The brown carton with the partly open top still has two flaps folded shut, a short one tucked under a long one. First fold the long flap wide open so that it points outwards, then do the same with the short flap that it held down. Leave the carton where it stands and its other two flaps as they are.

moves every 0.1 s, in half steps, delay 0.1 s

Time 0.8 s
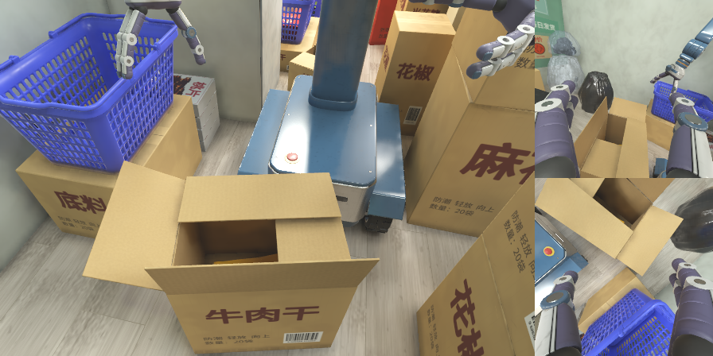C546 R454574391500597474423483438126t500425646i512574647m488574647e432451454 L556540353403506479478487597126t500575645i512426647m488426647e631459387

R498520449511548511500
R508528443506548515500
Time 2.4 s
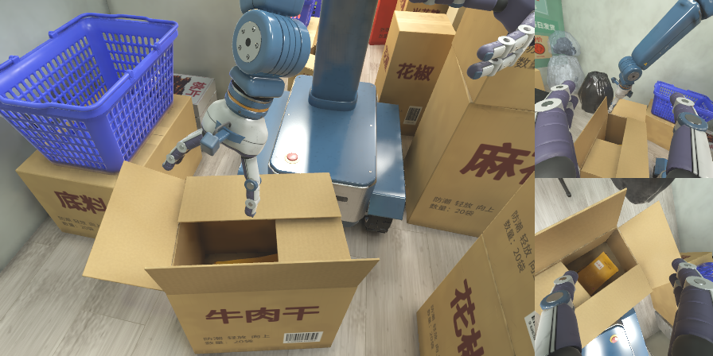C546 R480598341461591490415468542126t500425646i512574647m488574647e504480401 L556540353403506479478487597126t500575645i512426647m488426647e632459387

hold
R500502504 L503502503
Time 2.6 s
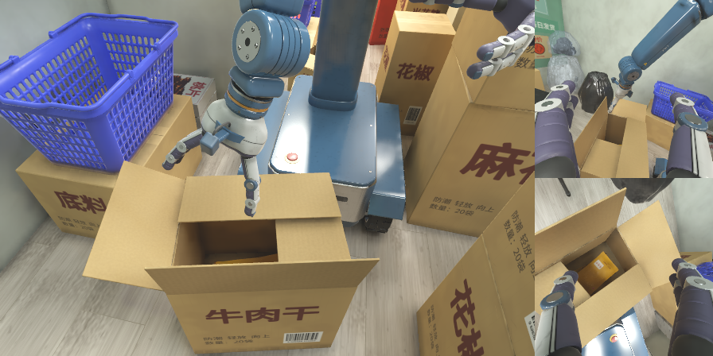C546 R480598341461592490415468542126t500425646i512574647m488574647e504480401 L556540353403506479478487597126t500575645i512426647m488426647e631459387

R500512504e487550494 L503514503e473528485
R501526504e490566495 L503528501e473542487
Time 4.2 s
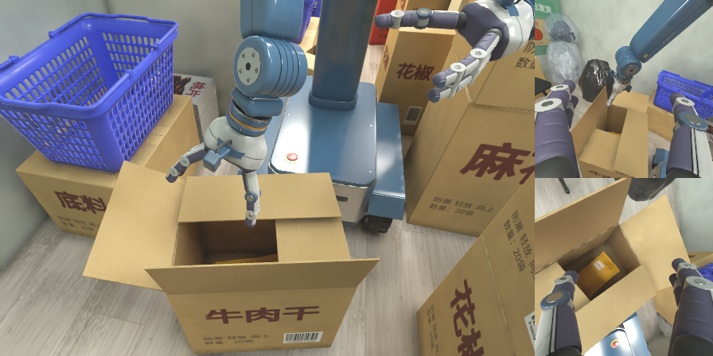C546 R479605341461592490415468542126t500425646i512574647m488574647e504487401 L547550356405520477474487596126t500575645i512426647m488426647e620460387

L486504514506500466500
L494502513505500468500
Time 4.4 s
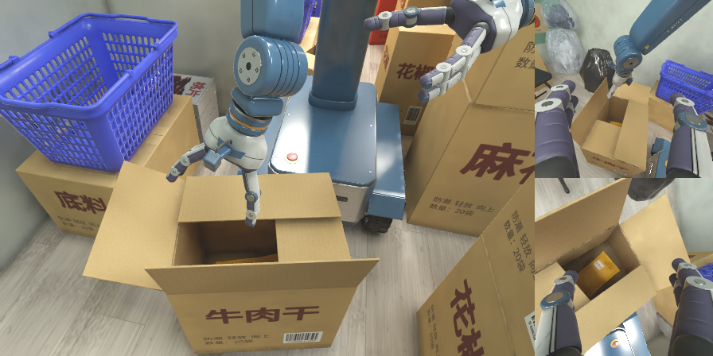C546 R480605341461592490415468542126t500425646i512574647m488574647e504487401 L545551358408532477472489595126t500575645i512426647m488426647e614454389

L502502510504500471500
L505500509503500475500
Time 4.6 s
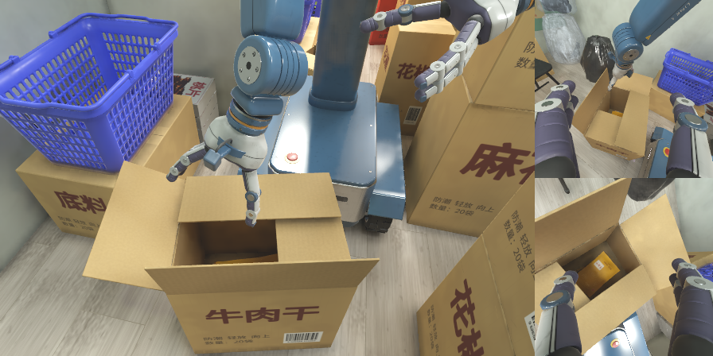C546 R480605341461592490415468542126t500425646i512574647m488574647e504487401 L544552359413543478471490595126t500575645i512426647m488426647e609449393

L507498506501500480500
L504498505500502489500
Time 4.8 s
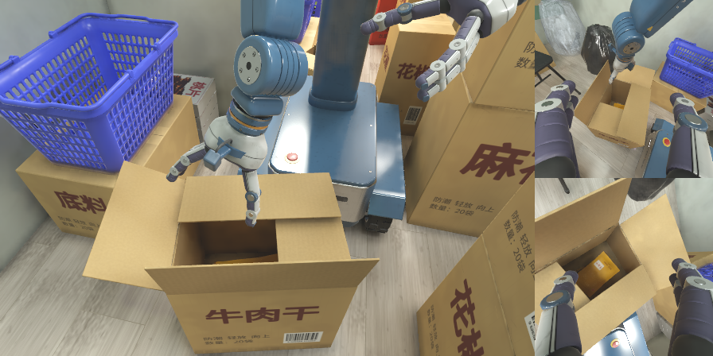C546 R480605341461592490415468542126t500425646i512574647m488574647e504487401 L545552359417551478470492595126t500575645i512426647m488426647e606445396

hold
hold
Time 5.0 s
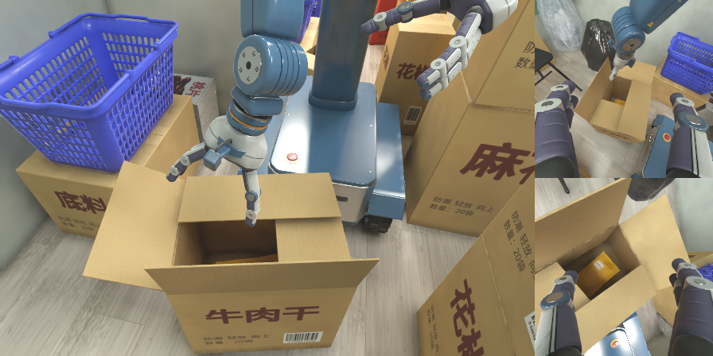C546 R480605341461592490415468542126t500425646i512574647m488574647e504487401 L545552359418554479471493595126t500575645i512426647m488426647e605443398

hold
hold
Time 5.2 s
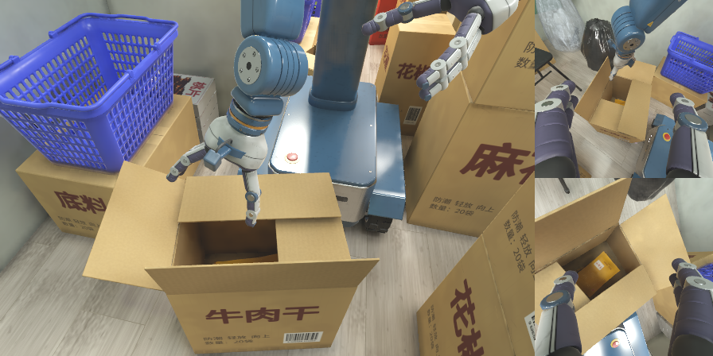C546 R480605341461592490415468542126t500425646i512574647m488574647e504487401 L546552359418554479471493595126t500575645i512426647m488426647e605443398

L500498506
hold
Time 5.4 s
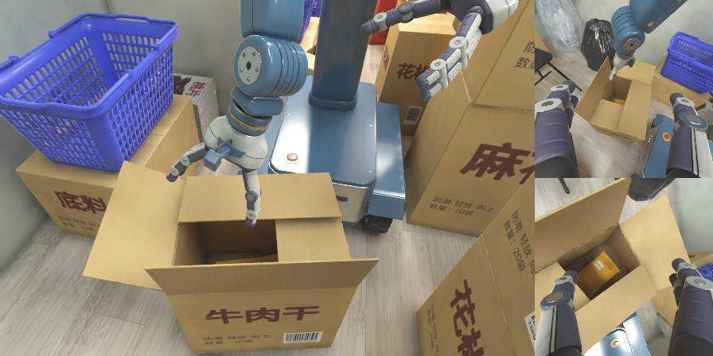C546 R480605341461592490415468542126t500425646i512574647m488574647e504487401 L545552359418554479471493595126t500575645i512426647m488426647e605443398

hold
hold
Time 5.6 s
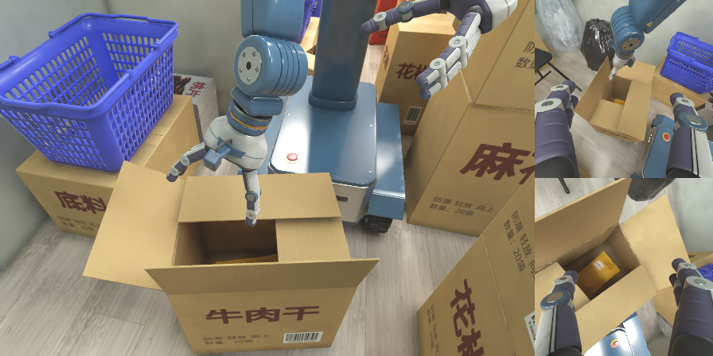C546 R480605341461592490415468542126t500425646i512574647m488574647e504487401 L545552360418554479471493595126t500575645i512426647m488426647e605443398

R501502504e488542496 L501502504e488522485
R501514504e488552496 L501514504e488534485
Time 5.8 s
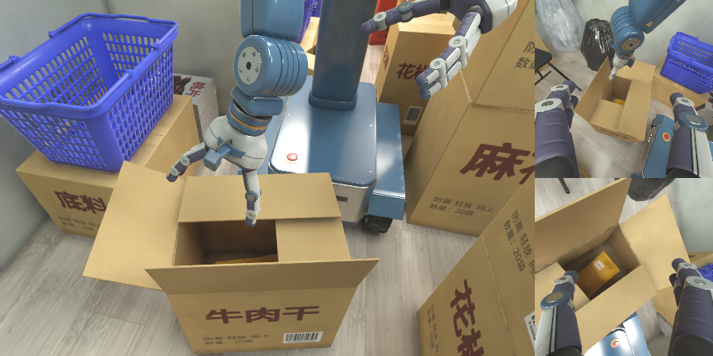C546 R480605341461592490415468542126t500425646i512574647m488574647e504487401 L545552360418554479471493595126t500575645i512426647m488426647e605443398

R500528504e488566496 L501530502e488548485
R500540504e487578494 L501544502e487562484
